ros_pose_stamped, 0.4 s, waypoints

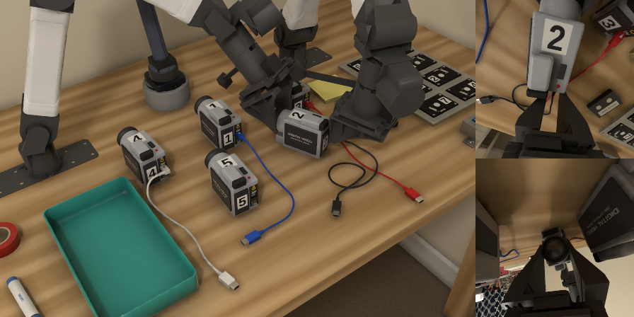R 251 115 42, 59 32 -74, -34 93 13, 45. L 352 172 40, -11 -3 -99, -38 92 2, 20. Camera 898 -377 656, -64 39 -66, 55 83 -5
right_pose: {position: {x: 0.2508, y: 0.1146, z: 0.0423}, orientation: {x: -0.139, y: 0.923, z: 0.120, w: 0.339}}
right_gripper: {position: 0.0447}
left_pose: {position: {x: 0.3516, y: 0.1721, z: 0.0396}, orientation: {x: 0.196, y: -0.979, z: 0.003, w: 0.055}}
left_gripper: {position: 0.0205}

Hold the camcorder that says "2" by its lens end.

right_pose: {position: {x: 0.2507, y: 0.1147, z: 0.0425}, orientation: {x: -0.139, y: 0.923, z: 0.120, w: 0.338}}
right_gripper: {position: 0.0597}
